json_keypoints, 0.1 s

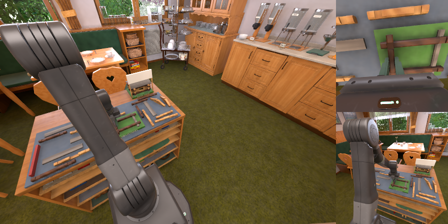R 494 -11 810, 0 0 -100, -1 -100 0, 15. Base. Camera -100 -43 1402, 61 -38 -70, -53 -85 0
{"arm": {"points": [493.7, -10.5, 930.2, 494.0, 6.6, 810.2, 493.6, -28.2, 810.2]}, "base": [0.0, 0.0, 0.000]}

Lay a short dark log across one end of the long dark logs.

{"arm": {"points": [492.9, -10.9, 928.7, 493.8, 12.7, 808.8, 493.2, -33.2, 808.6]}, "base": [-0.1, 0.1, 0.000]}
